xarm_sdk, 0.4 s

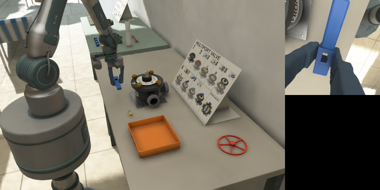R 325 269 96, -1 -1 -100, -100 -10 1, 29. Base. Camera 311 -936 749, 12 84 -53, 98 -17 -5
arm.set_servo_cartesian([325.1, 269.4, 96.1, 179.2, -0.4, -84.5])
arm.set_gripper_position(275)
base.move(0.0, 0.0, 0.0)

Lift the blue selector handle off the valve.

arm.set_servo_cartesian([322.2, 269.8, 52.5, 179.0, 0.1, -83.6])
arm.set_gripper_position(0)
base.move(0.0, -0.1, 0.0)
